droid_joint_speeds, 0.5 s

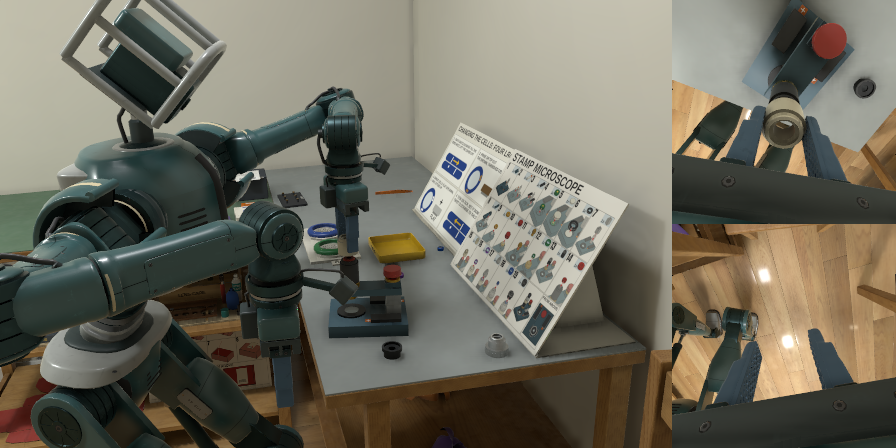R joints 131 76 -121 126 -78 92 29, 342 -321 149, 0 -1 -100, 31 -95 1, 47. L joints 108 40 -92 122 -73 92 -67, 350 121 171, 0 1 -100, 52 -85 -1, 37. Torso joints 298. Base. Camera 566 -1007 616, -19 92 -33, 98 19 -5

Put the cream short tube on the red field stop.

[0.00, 0.00, 0.00, 0.00, 0.00, 0.00, 0.00, 0.57, -0.04, 0.00, -0.02, 0.02, -0.05, -0.03, 0.01, 0.74, 0.000, 0.000, 0.000, 0.000]
